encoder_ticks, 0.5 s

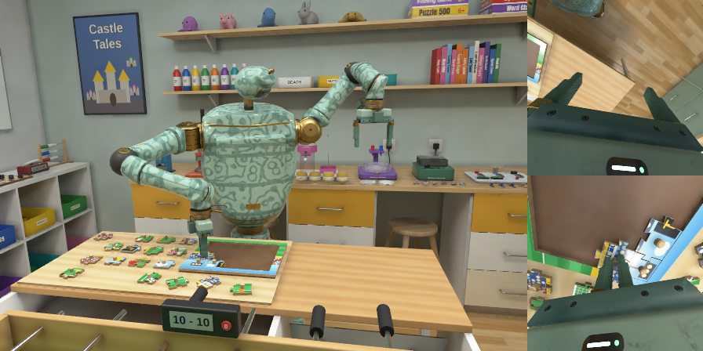R joints 91 47 -103 113 -132 87 -59, 445 -202 34, 0 1 -100, 98 22 0, 11. L joints 25 139 -9 117 163 -92 39, 353 415 359, 0 0 -100, 0 100 0, 110. Torso joints 244. Base. Camera 1690 -174 555, -97 14 -21, 15 99 -2
3078,2583,878,3337,551,3043,1381,11,2335,3624,1940,3383,3908,1005,2489,110,244,0,0,2048

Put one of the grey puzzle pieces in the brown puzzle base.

3077,2583,877,3338,549,3041,1382,34,2335,3624,1940,3383,3908,1005,2489,110,244,0,0,2048
